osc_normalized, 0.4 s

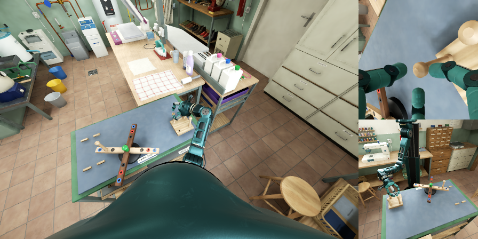R 600 -2 160, 33 57 -75, -62 -47 -63, 34, tips 0 -26 152, 21 12 152, -22 13 152. Base. Camera 102 -4 793, 57 -3 -82, -5 -100 0

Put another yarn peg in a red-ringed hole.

[0.026, 0.046, -0.099, -0.006, -0.006, -0.001, 0.51, 0.000, -0.013, 0.007, 0.017, 0.011, 0.008, -0.017, 0.011, 0.007, 0.000, 0.000, 0.000]
